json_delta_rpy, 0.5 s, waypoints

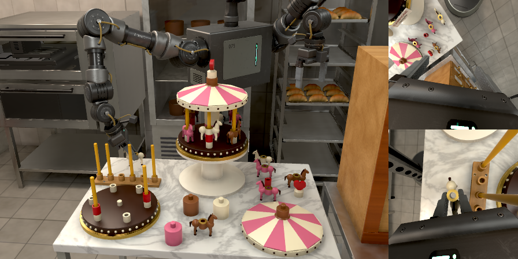R 164 -562 81, 20 43 -88, 91 -41 0, 25. L 527 -27 362, 0 0 -100, 0 100 0, 110. Base. Camera 1377 -1088 755, -76 51 -40, 56 83 -2

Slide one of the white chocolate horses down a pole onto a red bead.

{"right": {"position": {"x": 13.9, "y": 2.7, "z": 120.0}, "rotation": {"roll": -0.1, "pitch": 0.4, "yaw": -5.7}, "grip": 0.20}, "left": {"position": {"x": 0.3, "y": 0.8, "z": 0.3}, "rotation": {"roll": -0.1, "pitch": 0.0, "yaw": 0.0}}, "base": {"forward": -0.1, "left": 0.0, "turn_left": 0.0}}
